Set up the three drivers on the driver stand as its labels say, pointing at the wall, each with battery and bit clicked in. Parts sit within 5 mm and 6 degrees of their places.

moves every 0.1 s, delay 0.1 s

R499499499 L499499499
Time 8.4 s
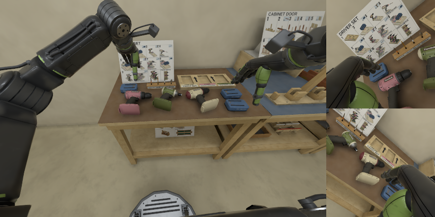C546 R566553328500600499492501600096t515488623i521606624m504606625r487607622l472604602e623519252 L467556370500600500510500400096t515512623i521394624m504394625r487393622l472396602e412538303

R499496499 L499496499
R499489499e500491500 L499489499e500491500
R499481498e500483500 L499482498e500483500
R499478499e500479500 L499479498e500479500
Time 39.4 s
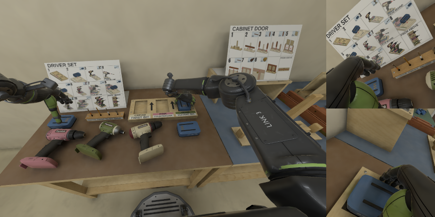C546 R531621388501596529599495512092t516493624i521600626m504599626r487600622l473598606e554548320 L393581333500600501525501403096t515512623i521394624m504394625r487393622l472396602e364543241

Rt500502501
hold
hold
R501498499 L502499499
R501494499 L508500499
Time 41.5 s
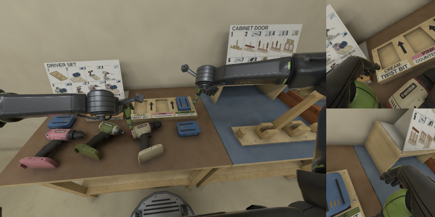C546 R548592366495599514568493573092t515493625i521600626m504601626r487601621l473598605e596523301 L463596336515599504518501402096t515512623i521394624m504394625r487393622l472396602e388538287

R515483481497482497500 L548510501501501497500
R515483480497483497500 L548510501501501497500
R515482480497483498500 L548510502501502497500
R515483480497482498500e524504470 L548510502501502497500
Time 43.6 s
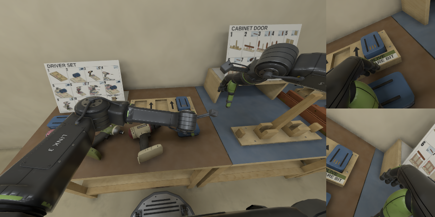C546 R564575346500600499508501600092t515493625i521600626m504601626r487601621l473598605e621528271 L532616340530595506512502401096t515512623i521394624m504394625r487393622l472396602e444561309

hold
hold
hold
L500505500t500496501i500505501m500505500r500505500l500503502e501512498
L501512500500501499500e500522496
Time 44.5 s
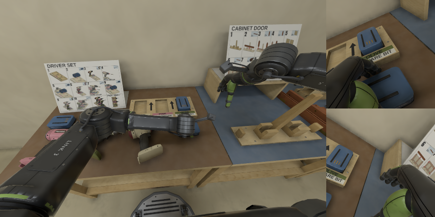C546 R564575346500600499508501600092t515493625i521600626m504601626r487601621l473598605e621528271 L532622340531595506511502401091t515507624i521403626m504400625r488399622l472399604e443571307

Lt500494500i500505500m500505500r500505500
Lt500493500i500505500m500505500r500505500l500502501
R499499498 Li500504500m500505500r500505500l500505502
L499499499t500494500i500499500m500505500r500505500l500505502
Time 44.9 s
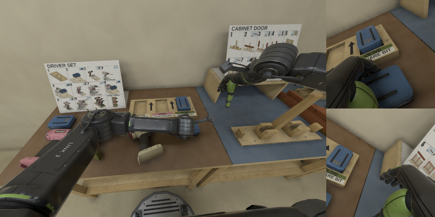C546 R564575346500600499508501600092t515493625i521600626m504601626r487601621l473598605e621528271 L533624340531595506512502401077t515498624i521408625m504406625r488406622l472404607e443573306

L499499499t500499500m500505500r500505500l500505502
Lt500485500i500507500m500503500r500505500l500501500
Lt500471498i500515500m500506500r500503500l500501500
Lt501459493i499520499m500508499r500504500
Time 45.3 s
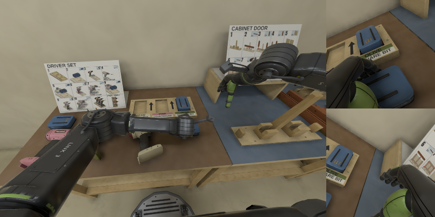C546 R564575345500600499508501600092t515493625i521600626m504601626r487601621l473598605e621528271 L533624340531595506511502401073t516497624i521409625m504410625r488410621l472409609e443573306

Lt501460494m500509499r500505500l500501500
Lt501460493i500520499m500510499
L499498499
L499494499t500460493
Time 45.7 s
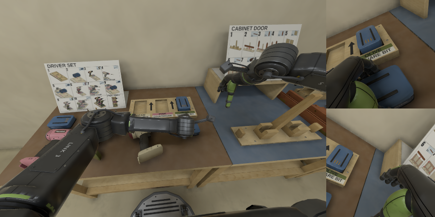C546 R564575345500600499508501600092t515493625i521600626m504601626r487601621l473598605e621528271 L532624340531595506511502401070t517495625i521410625m504410625r487410622l472409609e443573306

L499487499
L497477501501498499500
L493471503501496500500
L485471507500491500500
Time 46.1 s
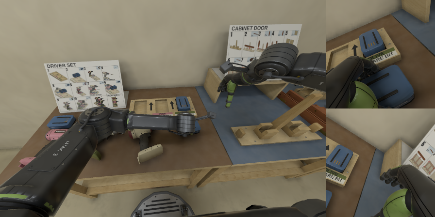C546 R564575345500600499508501600092t515493625i521600626m504601626r487601621l473598605e621528271 L532618341531595507513503401070t517495625i521410625m504410625r487411622l472410609e443570307

L479477510500487500500t498460492m501510499r501505500
L474484513500484500500
L471491515500482500500
L469494516500481500500
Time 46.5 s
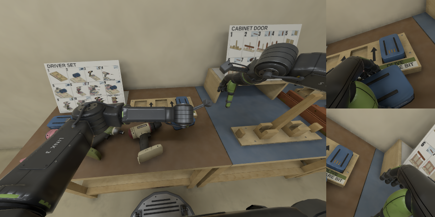C546 R564575345500600499508501600092t515493625i521600626m504601626r487601621l473598605e621528271 L522610346529595512533502406070t517495625i521410625m504410625r488411622l472410609e440566308

L469496516500482500500
L469497516500482500500e495490502
L469498516500481500500e496489502
L469498516500481500500t497461493l501499500e496492501
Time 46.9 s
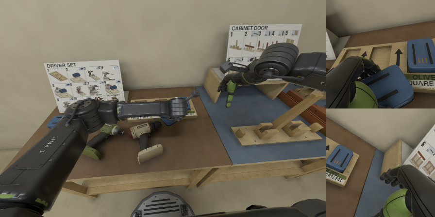C546 R564575345500600499508501600092t515493625i521600626m504601626r487601621l473598605e621528271 L509609354525595520558502419070t517495625i521410625m504410625r488411622l472410609e437563308

L469498516500482500500e496490501
R499499499 L469498516501482501500e498492501
L469497516500481501500e498496500
L470497516500482500500t501461493l500499500e500495501
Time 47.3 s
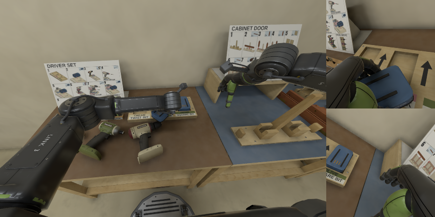C546 R564575345500600499509501600092t515493625i521600626m504601626r487601621l473598605e621528271 L496610361518595526578502438070t514495624i521410625m504410625r488410622l473407608e434560308

L470497516500482500500e499489501
L470498516500482500500e501491501
L470497516500482500500l500501500
L470497516500481500500
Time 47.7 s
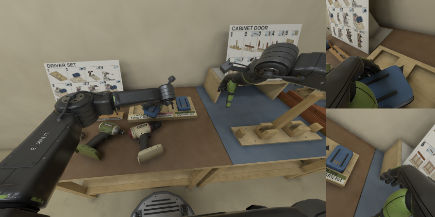C546 R564575345500600499508501600092t515493625i521600626m504601626r487601621l473598605e621528271 L483609369511595530592501461070t514495624i521410625m504410625r488409622l473407608e434557309

L470498516500481500500
L470499516500482501500t502461493l499501501
L470499516500482501500
L473501515501483500500
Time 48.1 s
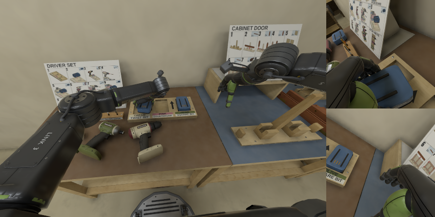C546 R564575345500600499508501600092t515493625i521600626m504601626r487601621l473598605e621528271 L470610377502595531599501488070t515495624i521410625m504410625r488410622l472408608e436557309

L477504512501486500500
L484506508500491500500
L491504504500495500500
L496501500
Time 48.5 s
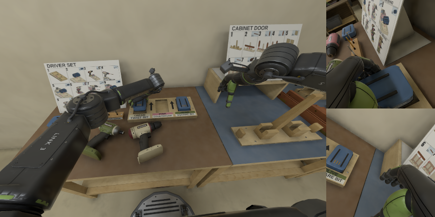C546 R564575345500600499508501600092t515493625i521600626m504601626r487601621l473598605e621528271 L461612382497595531600501507070t515495624i521410625m504410625r488410622l472408608e441559309

hold
L499498498
hold
L499499499
L499501499501500500500
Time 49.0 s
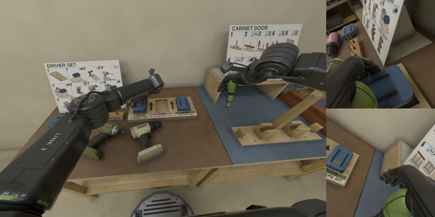C546 R564575345500600499508501600092t515493625i521600626m504601626r487601621l473598605e621528271 L460613382497595531600501508070t515495624i521410625m504410625r488410622l472408608e441559309

L499504500
L498507500501500499500
L499508500
L499508499501500499500
